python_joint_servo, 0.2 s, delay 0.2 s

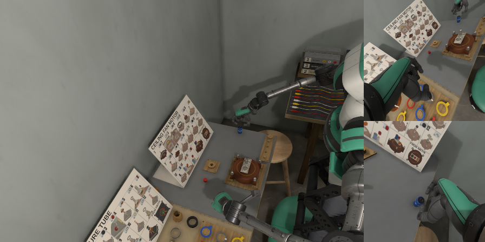R joints 28 53 -52 90 40 -38 42, 507 -267 56, -1 17 -99, 100 0 -1, 20, tips 16 22 107, 17 71 108, 6 43 74, -10 41 66, -21 39 60. L joints 95 87 -118 108 110 -35 -28, 402 321 187, -11 -15 -98, -81 58 1, 22, tips 16 -22 107, 17 -72 107, 6 -44 74, -10 -40 66, -22 -39 60. Torso joints 360. Base. Camera 238 836 1235, 37 -62 -70, -91 -39 -13
right.servo_j([0.492, 0.932, -0.902, 1.562, 0.705, -0.657, 0.730])
right.gripper.move(0.020)
right.move_thumb(0.016, 0.022, 0.107)
right.move_index(0.017, 0.071, 0.108)
right.move_middle(0.006, 0.043, 0.074)
right.move_ring(-0.010, 0.041, 0.066)
right.move_little(-0.021, 0.039, 0.060)
left.servo_j([1.661, 1.521, -2.061, 1.891, 1.928, -0.615, -0.490])
left.gripper.move(0.022)
left.move_thumb(0.016, -0.022, 0.107)
left.move_index(0.017, -0.072, 0.107)
left.move_middle(0.006, -0.044, 0.074)
left.move_ring(-0.010, -0.040, 0.066)
left.move_little(-0.022, -0.039, 0.060)
torso.move(0.360)
base.move(0.000, 0.000, 0.000)

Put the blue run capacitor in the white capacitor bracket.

right.servo_j([0.488, 0.885, -0.911, 1.498, 0.683, -0.627, 0.718])
right.move_thumb(0.016, 0.023, 0.107)
right.move_index(0.016, 0.071, 0.108)
right.move_little(-0.021, 0.039, 0.059)
left.move_thumb(0.017, -0.022, 0.107)
left.move_index(0.016, -0.072, 0.107)
left.move_little(-0.021, -0.039, 0.060)
